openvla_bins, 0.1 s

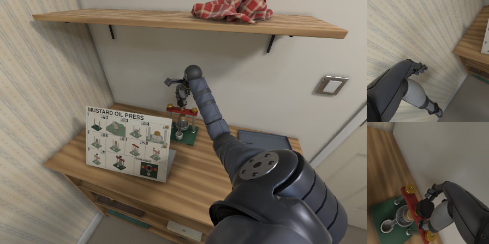R -8 -106 806, 1 76 65, -33 -62 71, 57, tips 15 10 124, 24 83 125, 6 83 126, -9 39 63, -22 39 57. L -543 133 215, 0 75 66, 73 45 -51, 96, tips 15 12 123, 21 -106 124, 4 -106 125, -13 -107 122, -28 -104 102. Base. Head -47 41. Camera 669, 0 -75 -66

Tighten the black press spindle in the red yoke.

128 128 128 127 97 100 153 128 128 128 128 128 128 128 128 128 128 128 128 128 128 128 128 128 128 128 128 128 255 128 128 128 128 128 128 128 128 128 128 128 128 128 128 128 128 128 128 128 128
